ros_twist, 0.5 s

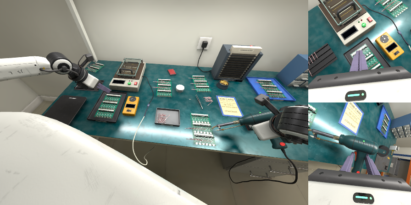R 528 -273 118, 56 -33 -76, 42 -67 61, 43. L 429 483 79, 47 -5 -88, -13 -99 -1, 1. Base. Head 27 50. Camera 139 35 520, 57 29 -76, 45 -89 0

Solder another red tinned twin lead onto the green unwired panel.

right_twist: {linear: {x: 0.000, y: 0.000, z: 0.000}, angular: {x: 0.00, y: 0.00, z: 0.00}}
right_gripper: {position: 0.037}
left_twist: {linear: {x: 0.017, y: -0.252, z: -0.001}, angular: {x: 0.03, y: 0.12, z: -0.57}}
left_gripper: {position: 0.003}
cmd_vel: {linear: {x: 0.000, y: 0.000}, angular: {z: 0.000}}
head: {pan: 0.00, tilt: 0.00}
